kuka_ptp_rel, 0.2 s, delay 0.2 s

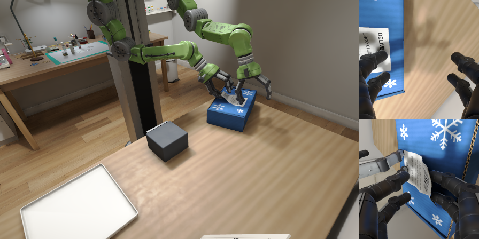R joints -27 -12 22 87 154 58 -2, 562 9 111, 71 21 -67, -64 -19 -75, 26, tips 19 -21 147, 18 21 147, -18 26 146, -18 -21 147. L joints -17 25 23 44 153 80 12, 690 25 115, 41 -5 -91, 88 30 38, 92, tips 19 54 147, 18 -54 147, -18 -54 147, -18 55 147. Torso joints 817. Base. Camera 959 -710 554, -56 58 -59, 74 67 -6

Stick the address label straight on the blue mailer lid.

R: PTP_REL {A1 -0.12, A2 -1.71, A3 0.90, A4 1.52, A5 -0.10, A6 2.49, A7 -1.57}
R: GRIP(26.1)
R: SET_middle({middle_x 0.0, middle_y -2.4, middle_z 0.3})
L: GRIP(92.1)
L: SET_index({index_x 0.0, index_y 0.6, index_z -1.4})
